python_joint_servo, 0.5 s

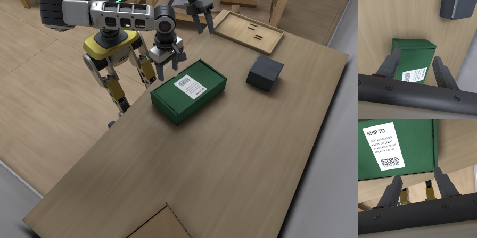R joints 125 16 -119 77 -53 83 46, 491 -78 1085, 0 1 -100, 6 -100 -1, 60. L joints 124 52 -103 125 -93 81 -19, 434 177 1095, 50 0 -86, 86 -4 50, 60. Torso joints 402. Base. Camera 947 -458 1696, -39 37 -84, 69 72 0
right.servo_j([2.187, 0.284, -2.072, 1.347, -0.925, 1.443, 0.806])
right.gripper.move(0.060)
left.servo_j([2.169, 0.903, -1.791, 2.176, -1.627, 1.408, -0.335])
left.gripper.move(0.060)
torso.move(0.402)
base.move(0.000, 0.000, 0.000)

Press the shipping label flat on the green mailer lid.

right.servo_j([2.211, 0.348, -2.069, 1.342, -0.933, 1.492, 0.735])
